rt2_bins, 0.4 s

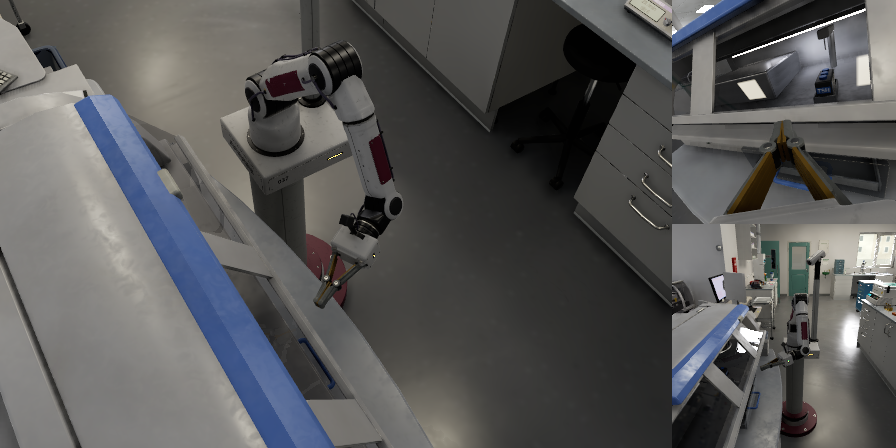R 617 -208 1002, 42 -88 -20, -91 -41 -9, 0. Camera 1263 -591 2315, -50 32 -81, 53 85 1

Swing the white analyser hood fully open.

0 128 128 105 128 128 128 255
